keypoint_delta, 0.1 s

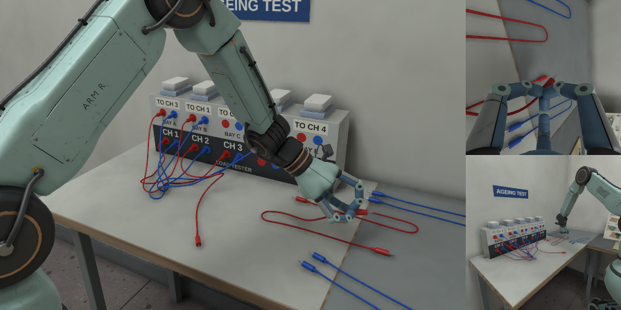R 243 467 679, 73 67 -16, 22 -45 -87, 1, tips 0 -9 132, 5 4 130, -8 7 132. Base. Camera 546, -1 43 90, 100 3 0

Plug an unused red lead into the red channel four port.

R441497500502498545508502556t500510493i490494493m513491489 B500500500
